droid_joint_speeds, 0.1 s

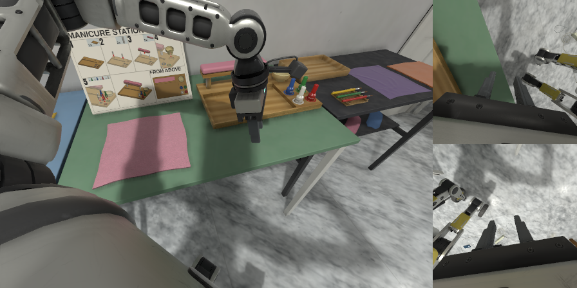R joints 78 66 -69 120 -89 101 5, 369 -270 942, 0 1 -100, 75 -66 -1, 40. L joints 114 43 -113 112 106 -63 -12, 421 115 943, 8 -24 -97, -97 -26 -1, 40. Torso joints 362. Base. Head 31 48. Camera 107 40 1233, 58 35 -74, 52 -86 0

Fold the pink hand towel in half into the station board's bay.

[0.00, -0.01, 0.00, -0.01, 0.00, 0.00, 0.00, 0.64, 0.00, 0.00, 0.00, 0.01, 0.00, 0.00, 0.01, 0.64, 0.000, 0.169, 0.006, 0.43, 0.00, 0.00]
